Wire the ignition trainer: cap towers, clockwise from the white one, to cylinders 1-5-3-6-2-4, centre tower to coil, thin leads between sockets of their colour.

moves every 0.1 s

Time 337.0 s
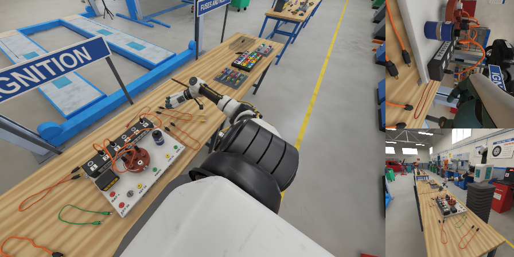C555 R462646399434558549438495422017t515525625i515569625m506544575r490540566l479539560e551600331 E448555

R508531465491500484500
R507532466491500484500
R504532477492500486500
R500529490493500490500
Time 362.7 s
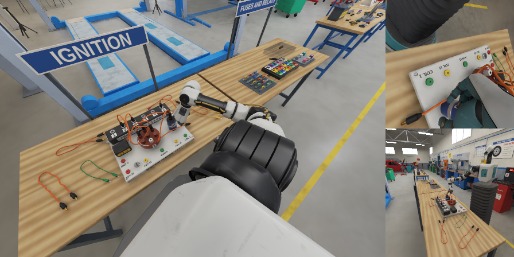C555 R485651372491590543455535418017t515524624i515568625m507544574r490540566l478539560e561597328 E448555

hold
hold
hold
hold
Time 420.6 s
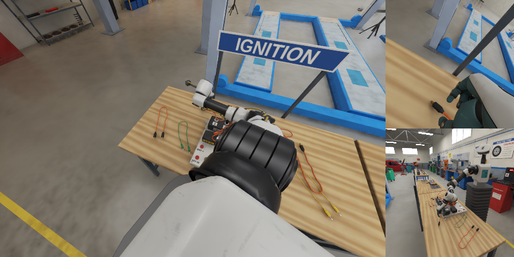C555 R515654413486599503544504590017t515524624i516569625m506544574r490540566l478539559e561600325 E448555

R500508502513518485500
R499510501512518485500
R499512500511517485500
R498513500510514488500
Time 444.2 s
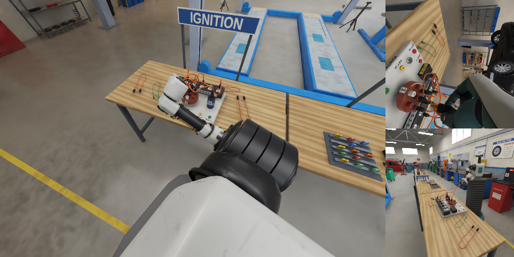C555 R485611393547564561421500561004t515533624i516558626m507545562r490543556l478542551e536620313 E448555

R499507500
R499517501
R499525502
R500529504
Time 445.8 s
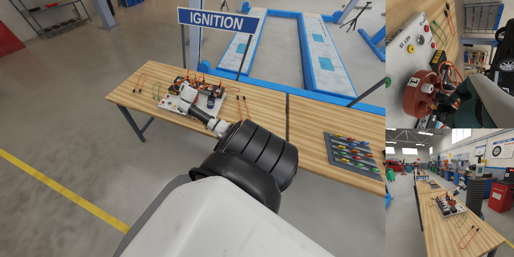C555 R496642423547564560421500561004t514533624i516558626m507545562r490543556l478542551e543615319 E448555

R508500514
R506500510
R503499505
hold
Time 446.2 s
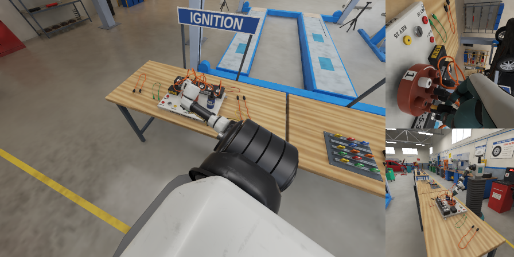C555 R499642428547564560421500561004t514533624i516558626m507545562r490543556l478542551e543613321 E448555

hold
hold
hold
hold
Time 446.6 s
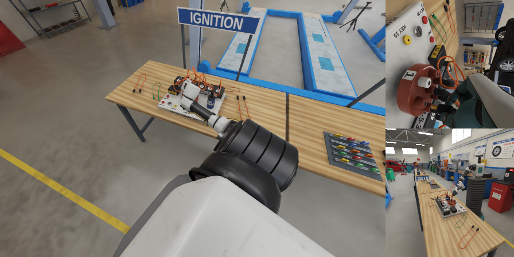C555 R499642428547564561421500561004t514533624i516558626m507545562r490543556l478542551e543613321 E448555

hold
R499504500
R497509500
R497508500
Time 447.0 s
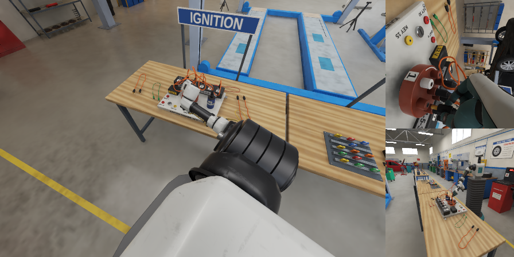C555 R498645429547564560421500561004t514533624i516558626m507545562r490543556l478542551e541614321 E448555

R499505499
R500503499
R500503499
R500502499
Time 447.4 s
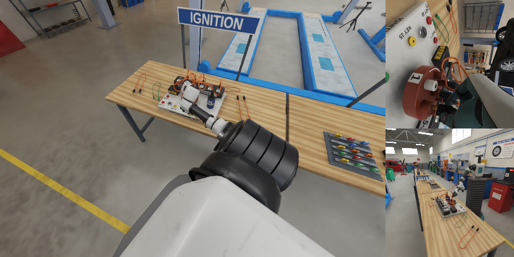C555 R498647429547564561421500561004t514533624i516558626m507545562r490543556l478542551e540615320 E448555

R500501499
hold
R500500500
hold
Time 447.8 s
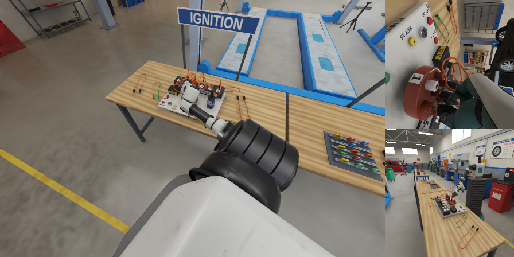C555 R498647429547564561421500561004t514533624i516558626m507545562r490543556l478542551e540615320 E448555

hold
hold
hold
R502501499
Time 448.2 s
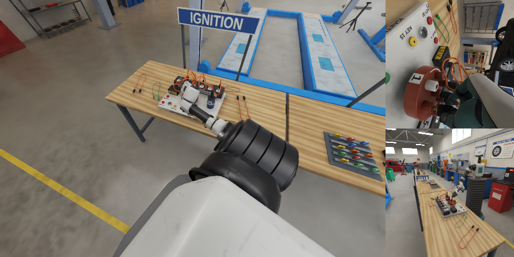C555 R498647429547564561421500561004t513533624i516558626m507545562r490543556l478542551e540615320 E448555

R504503498t507537482i508463479
R504505498t508539480i509462477
R503506498i509461477
R503508498
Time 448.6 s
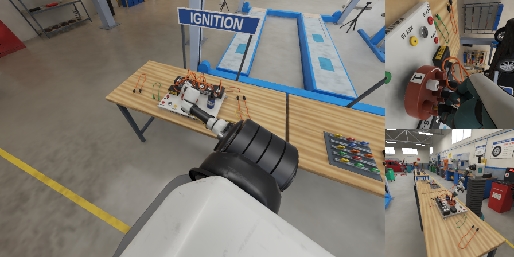C555 R499648429547564561421499561003t513534624i516559626m507545562r490543556l478542551e541615320 E448555

R504509498499500500500
R504511498
R504511498
hold
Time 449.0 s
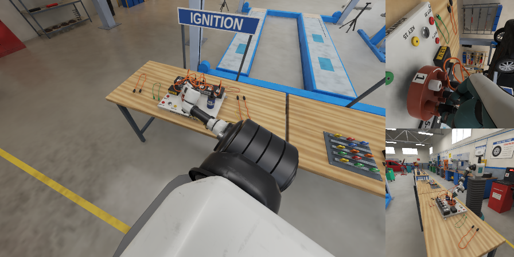C555 R499649429546564562420499561003t513535624i516559626m507545562r490543556l478542551e541615320 E448555

hold
hold
R501503499t508530486i507466483
R499498499t503512496i502486495
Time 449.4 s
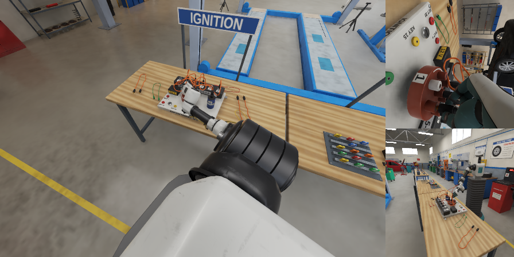C555 R499649429546564562420499561003t513535624i516559626m507545562r490543556l478542551e541615320 E448555

R499497499t500499500i500501500
R499496499t499498500i500503500
R500493499t499496500i499505500
R500490500t500492500i499509499m500500502r500499504l500500502
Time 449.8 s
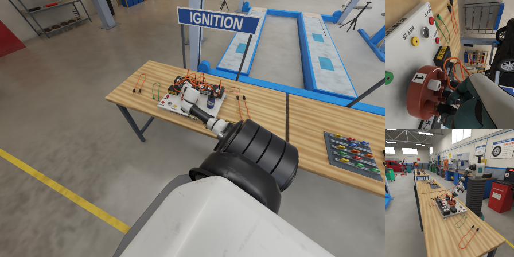C555 R498648428547564561421500561008t513532624i515563626m507545562r490543556l478542551e541615320 E448555

R501488500t501492500i499507499m500498507l500499504
R501489501t502496500i500504499m500499505r500498507l501497504
Ri501500500m499499507l501498505
Rr500499505l500500503
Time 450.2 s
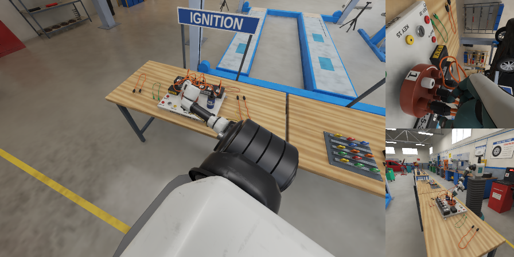C555 R499645429547564561421500561017t514525624i515569625m507544568r490541563l478539556e542613321 E448555

Ri500499500m500501504r500500502l500501503
Rm500500502r500500502l501500502
Rt500504500i499496500m500500503l501499502
R499498499i500496500
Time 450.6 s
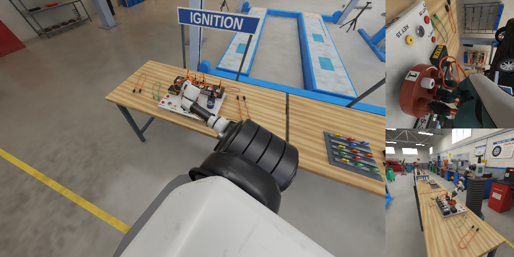C555 R499645429547564561421500561015t515526624i515568625m506544572r490540566l479539559e542613321 E448555

Ri500496500
R499498499t500503500i500495500
Rt500503500i500496500
Ri500495500
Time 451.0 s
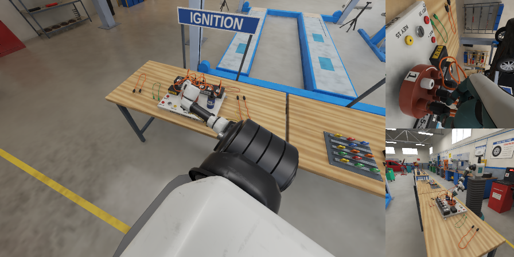C555 R499645429547564561421500561007t515531624i515562625m506544574r490540566l479539559e542614321 E448555

Rt500503500i500495500
Rt500503500i500495500
Rt500499500i501495500
Rt501504499i501495498
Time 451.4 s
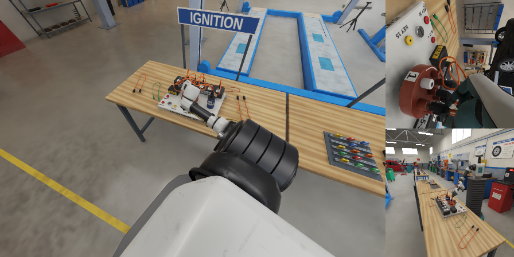C555 R499644429547564561421500561005t515532624i516559626m506544574r490540566l479539559e542614321 E448555

Rt501513496i502487495m500500498r500500498l500500498
Rt503523492i504480491m500500497r500500497l501500497
Rt503524491i504478490
Ri503478490m500500497r500500497l501501497
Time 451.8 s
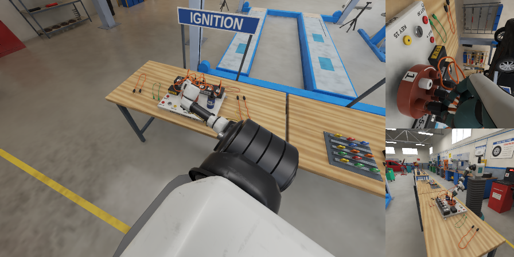C555 R498644429546564561421499561000t515536623i520556625m506544571r490540563l479539557e542613321 E448555

Rt502521492i500477489m500500497r500500497
Rt503522491i503476489m500500497l500500498
Rt504523490i505475488m500500497r500500497l500500498
Rt504524490m500500497l500500498
hold
Rt504524490i505474487m500500497r500501498l500501498
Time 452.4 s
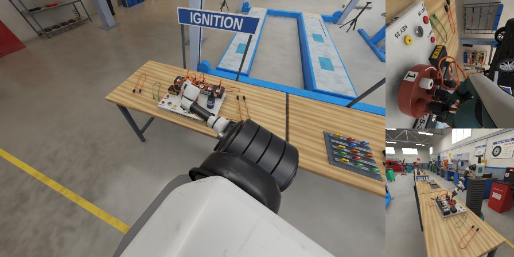C555 R498644429547564561421500561000t514537623i516555625m506544566r490540559l479540553e542613321 E448555

hold
hold
R501501498t504528487i506470484m500501498r500501498l500501499
R502503497t504529486i506469483
R502505497t505529486r500501499
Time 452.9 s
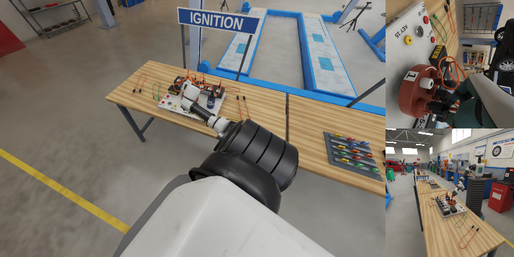C555 R499644429546564561421499561000t514538623i516555625m506545563r490542556l478542551e542613321 E448555

R501507497t505529486r500502499
R501510497
R502512497
R502514496
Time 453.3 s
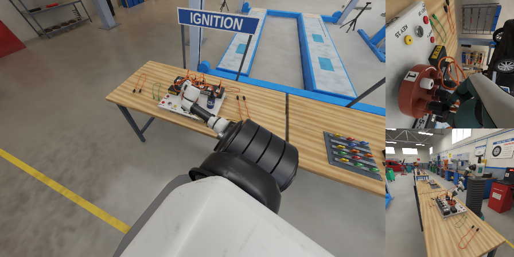C555 R499644430546563562420498560000t513538623i516555625m506545563r490543556l478542551e542614321 E448555

R502516496
R502518496
R503520496
R503520496
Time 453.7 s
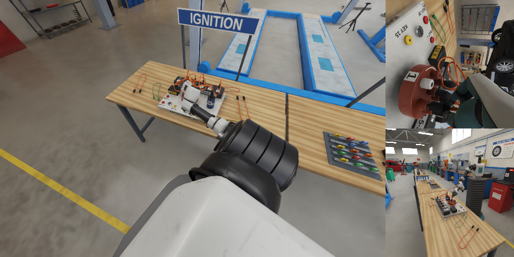C555 R498645430546562564420497560000t512538623i516556625m506545563r490543556l478542551e542614322 E448555

hold
hold
R505520496494502499500
R507521497492502499500
R507522497
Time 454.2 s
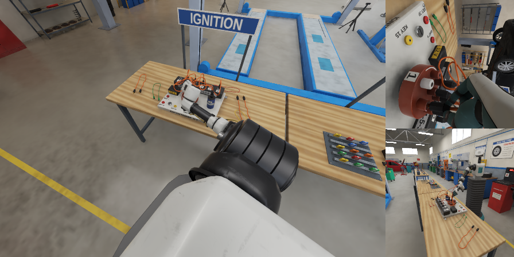C555 R499645430546564562420499561000t512539622i516556625m506545563r490543556l478542551e542614323 E448555

R506523496
R506523495495502498500
hold
hold
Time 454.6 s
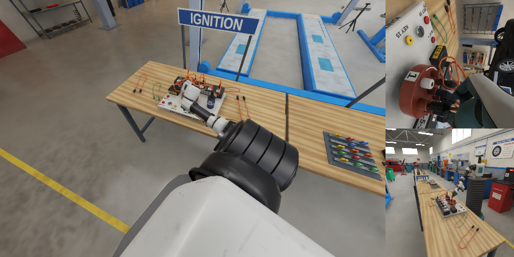C555 R499645431546564561421499561000t512539622i516556625m506545563r490543556l478542551e541614323 E448555

R509524496
R512525496494502499500
R511525497
R508525498
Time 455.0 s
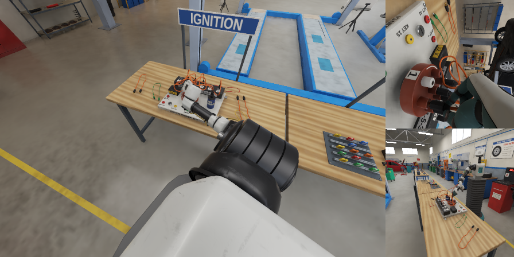C555 R500645431546565561421500561000t513540622i516557625m506545563r490543556l478542551e543613323 E448555

R505524497
R503520496
R503520493
R503520492
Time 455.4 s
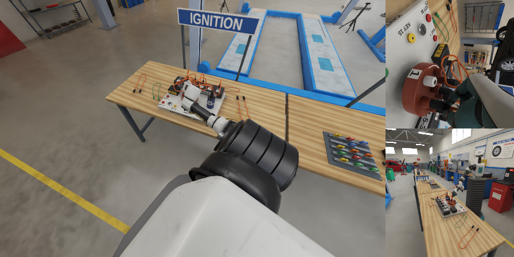C555 R500646431547565560421500561000t513540622i516557626m506545563r490543556l478542551e541614323 E448555

R504520492
R505520492
R506520493i507466482
R506521494
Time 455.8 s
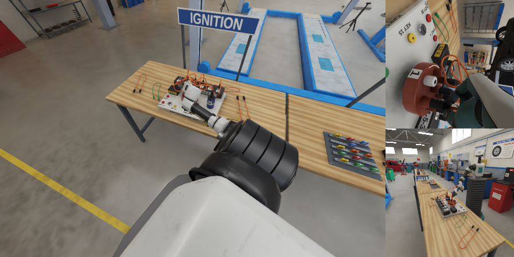C555 R500646430547565560421500561000t513540622i516557626m506545563r490543556l478542551e542613322 E448555

R505521494
R504521495
hold
hold
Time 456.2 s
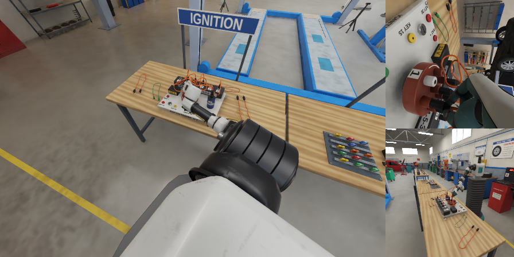C555 R500646431547565560421500561000t513540622i516557626m506545563r490543556l478542551e542613323 E448555

R501509496
R500499498t504518492i505475488m500500502r499499502l500499501
R499498499t502499500i501495497m500499503r500497504l500499503
Rt500486502i499510500m500499509r500497510l501497506
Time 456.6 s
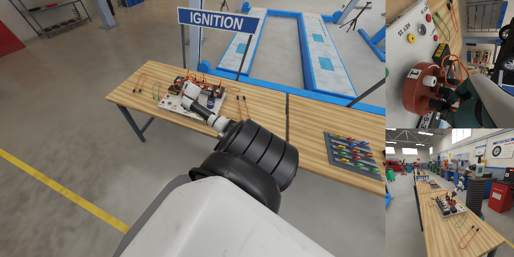C555 R500646429548566558422503562000t515539623i516556625m506545565r490542557l478541552e542613322 E448555

Rt500485502i499514500m500499508l501498507
Rt500485501i499514500l501499505
Rt500494500m500499503
R500498499i500501500m500500502l500500501
